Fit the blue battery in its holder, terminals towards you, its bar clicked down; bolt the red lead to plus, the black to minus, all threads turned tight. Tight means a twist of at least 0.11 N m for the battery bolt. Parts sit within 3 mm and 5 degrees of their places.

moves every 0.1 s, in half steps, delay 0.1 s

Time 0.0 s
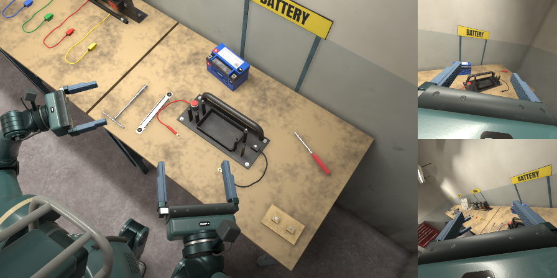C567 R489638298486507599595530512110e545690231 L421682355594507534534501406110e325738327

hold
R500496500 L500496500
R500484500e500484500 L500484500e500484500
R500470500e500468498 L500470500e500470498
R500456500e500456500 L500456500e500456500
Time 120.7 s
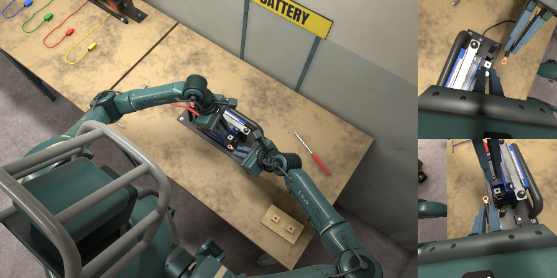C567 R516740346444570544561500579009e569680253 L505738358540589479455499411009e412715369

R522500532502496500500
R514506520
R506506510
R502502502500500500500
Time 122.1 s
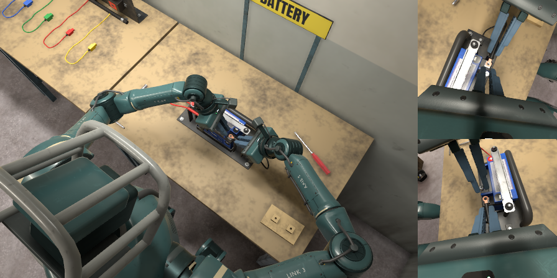C567 R516743353443570543560499580009e567682260 L505738358540589479455499411009e412716369

R500514500
R500510500
R500506500500498500500
hold
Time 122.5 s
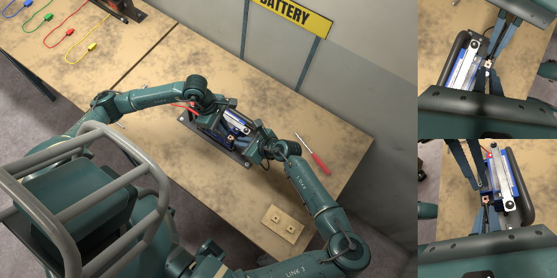C567 R516745353443570543559499580009e566683260 L505738358540589479455499411009e412715369

hold
L506502498
L512504494
L518508490
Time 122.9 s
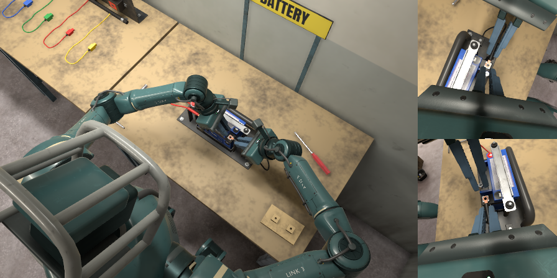C567 R516745353443570543559499581009e566683260 L506739357540589479455499411009e414716369

L522508488
L518508490
L512506494
L504506498
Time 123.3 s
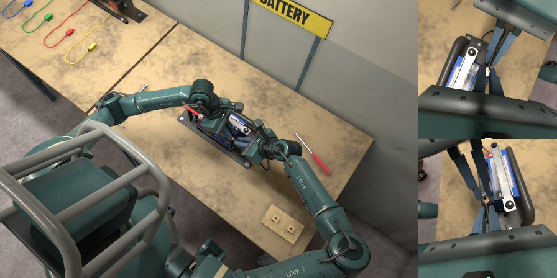C567 R516745353443570543559499581009e566683260 L510740355540589479455499411009e417716368

L500504500
L500506500
L500506500
L500508500
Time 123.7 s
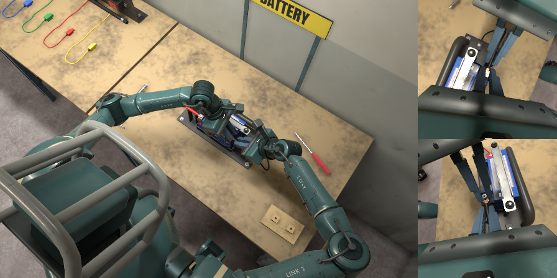C567 R516745353443570543559499581009e566683260 L510741355540589479455499411009e417717367

L500506502
L500504500
L500504500
hold
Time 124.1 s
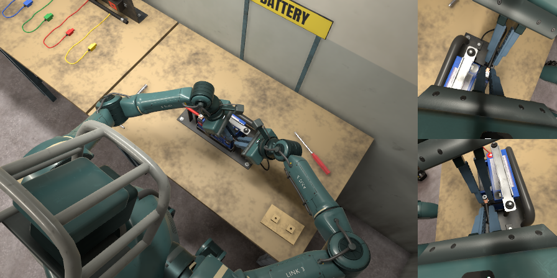C567 R516745353443570543559499581009e566683260 L510742355540589479455499411009e416717367

hold
L500502498500542500506
L498500494500588500500e538474506
L498500494500608500500
L496500494500598500510
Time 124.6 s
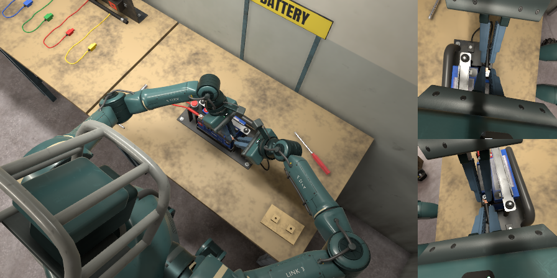C567 R516745353443570543559499581009e566683260 L510742355525589462417499444009e423712368

L500500496500522498506
L504500502502434498500e458528498
L504500506502390500500
L504500506500384500500
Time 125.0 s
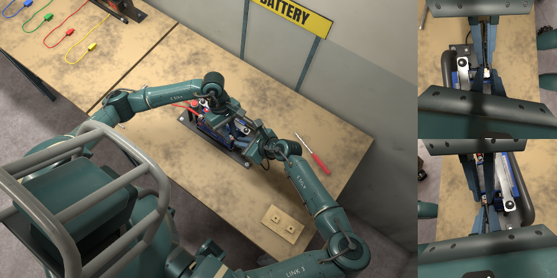C567 R516745353443570543559499581009e566683260 L510742355533589470433500426015e419714368

L504500506500384500500e468536484
L502500506500398498493
L502498500500478498500
L500500496500564502500
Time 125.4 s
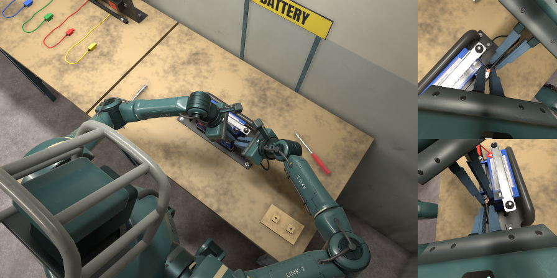C567 R516745353443570543559499580009e566683260 L510742356545589494485500401010e415719366

L498500494498608502500e524466518
L496500494498616500497
L496500494498618500500
L496498496500602500506
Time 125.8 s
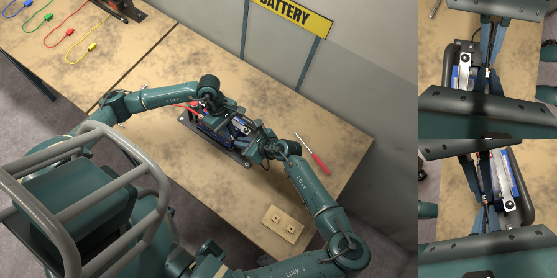C567 R516745353443570543559499581009e566683260 L510743355525589462417499444010e423711369

L500500498500520498500
L502500504502434498500e456530498
L502502506502392500500
L506500506502384500500
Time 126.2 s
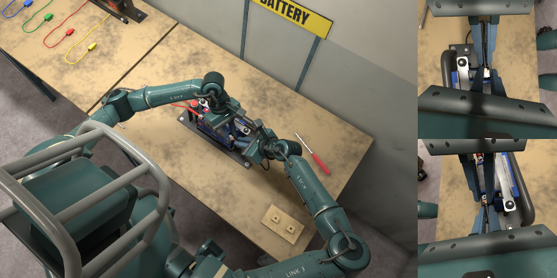C567 R516745353443570543559499580009e566683260 L510743355533589470433500426016e419714368

L504500506500384500500e468534484
L502498506500398498493
L500500502500478498500
L500502496500564500500
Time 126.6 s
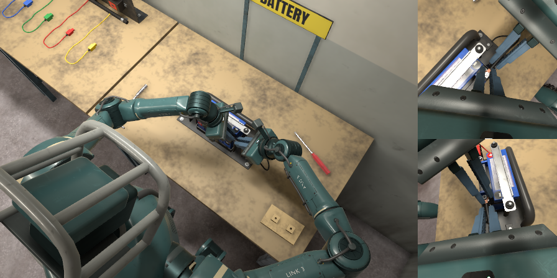C567 R516745353443570543559499580009e566683260 L510742356545589493484500401010e415718366

L498502494498608502497e524468518
L496502494498616502500
L496502494500616500500
L496502496500602498506
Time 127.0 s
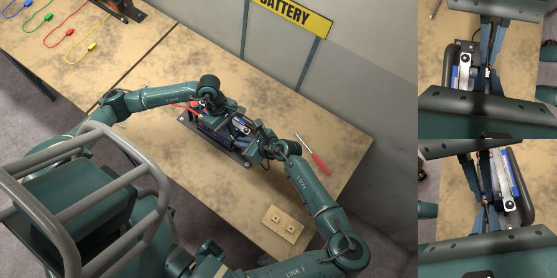C567 R516745353443570543559499580009e566683260 L510742355525589462417499444010e423711369

L500502498500520500500
L504500502502434500500e458526498
L502500506502392500500
L504500506502384498500
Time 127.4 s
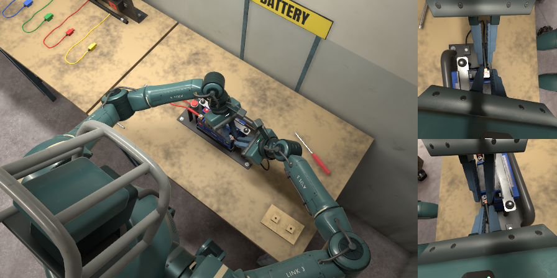C567 R516745353443570543559499580009e566683260 L510743355533589470433500426016e419713369

L504500506500382498500e468536484
L502498506500400498493
L502498502500478500500
L500500496500564502500
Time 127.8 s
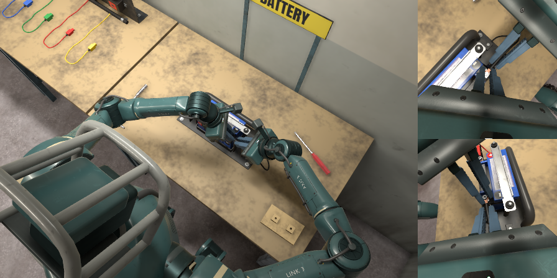C567 R516745353443570543559499580009e566683260 L510742356545589493485500401010e415718367

L498502494498608502497
L496502494498616500500e542468510
L496500494498616500500
L496500496500600498506
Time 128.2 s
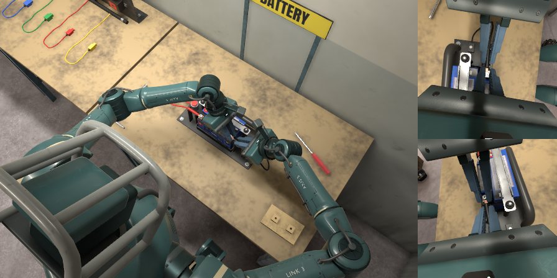C567 R516745353443570543559499581009e566683260 L510742355525589462417499444010e423710369

L498500498500522498500
L504500502502436500500
L504502506502392500500e438538498
L504500506502382498500
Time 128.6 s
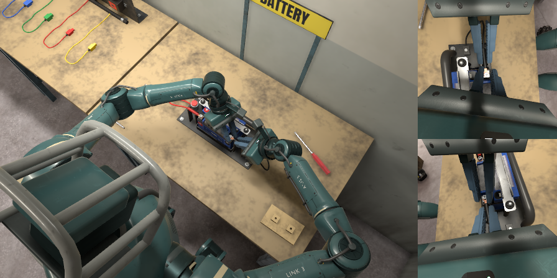C567 R516745353443570543559499581009e566683260 L510743355533589469433500426016e419712369

L504500506502382498500
L502498506500398498493e488528482
L502500502498480500500
L500502496498566502500
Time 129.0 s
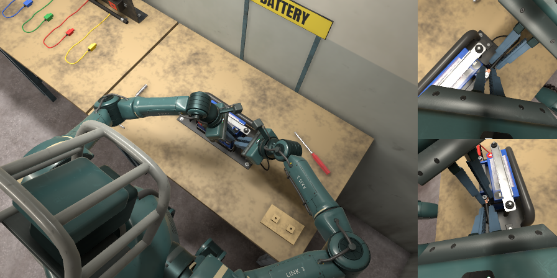C567 R516745353443570543559499580009e566683260 L510742356545589493484500401010e415717367

L498502494498608502497
L496500494498616500500e542468510
L496500494500616500500
L496500496500600498506
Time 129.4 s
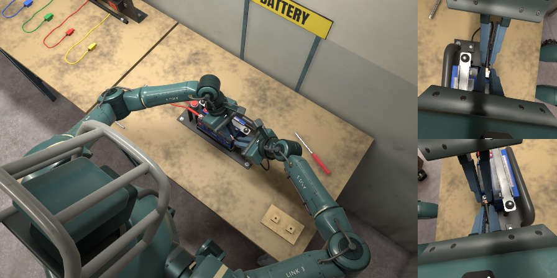C567 R516745353443570543559499580009e566683260 L510742355525589462417499444010e423710370

L500500498500520498500
L504500502502434500500
L502502506502392500500e438536498
L504500506502384498500
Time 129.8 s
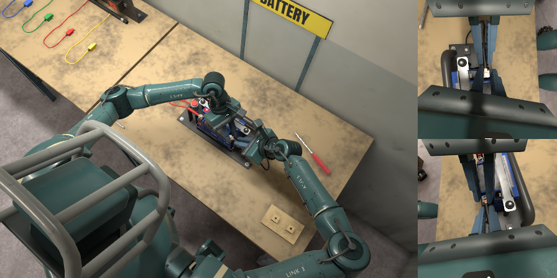C567 R516745353443570543559499580009e566683260 L510743355533589470433500426016e419712370

L504500506500384498500
L504498506500400498493
L502500502498478500500e500508496
L500500496498564502500
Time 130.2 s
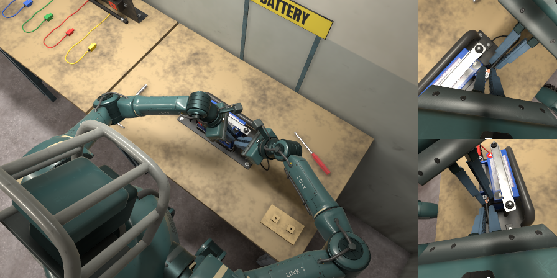C567 R516745353443570543559499580009e566683260 L510742356545589493484500401010e414716368

L498502494498608502500
L496500494500616500497
L494500496500616498500e558470500
L494500496500600498506
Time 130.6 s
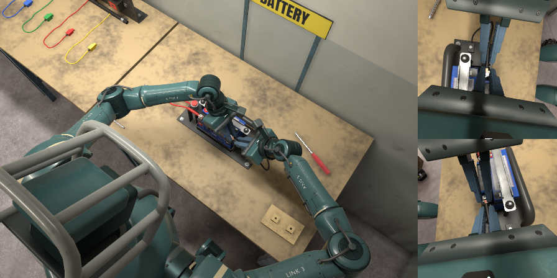C567 R516745353443570543559499581009e566683260 L510743355525589462417499444010e423709370

L498500500500522498500
L504500502502434500500
L504502506502390500500
L504500506502392498500
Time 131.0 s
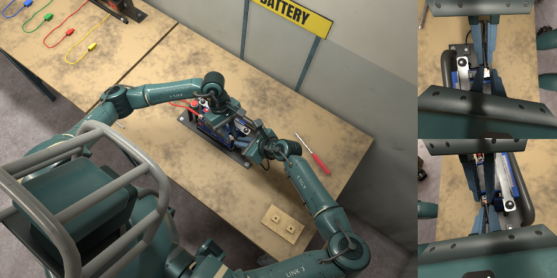C567 R516745353443570543559499580009e566683260 L510743355533589470433500426016e418711370

L504498504500432498500
L502498500498474500500
hold
L500502500500500500500
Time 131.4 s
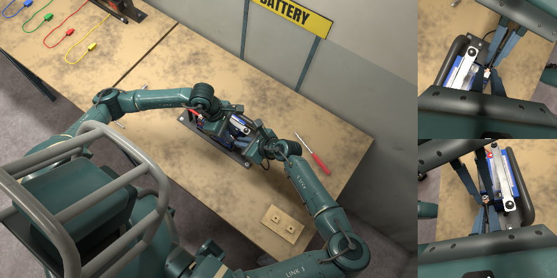C567 R516745353443570543559499580009e566683260 L510742355541589481459500409016e415713370

hold
L500500502500492500500e500508496
L502500504500452500500e496518490
L502500504500426500493
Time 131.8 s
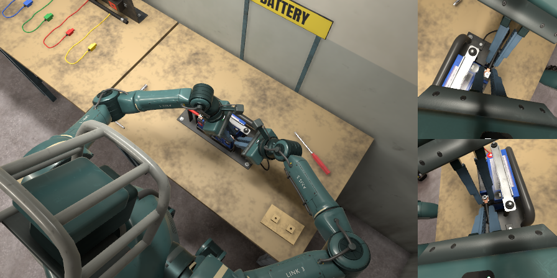C567 R516745353443570543559499581009e566683260 L510743356544589487473500404016e414715369

L500500500500484500500
L500500496500566500500
L498500494500608500500
L496500494500614500497e542470508
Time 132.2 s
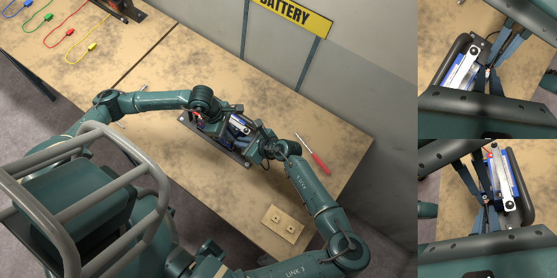C567 R516745353443570543559499580009e566683260 L510743355538589476448500415010e416712370

L496500496500616500500
L496500496500602500506
L500500500500522498500
L504500504502434498500e456524502
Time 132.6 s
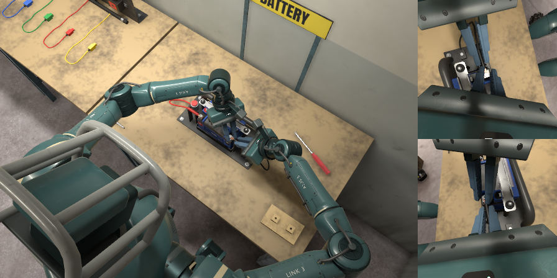C567 R516745353443570543559499581009e566683260 L510742354519589458410499457016e426707371

L502502506502392500500
L504498506502384500500
L504500506502386498500e466530490
L502500504500398498492
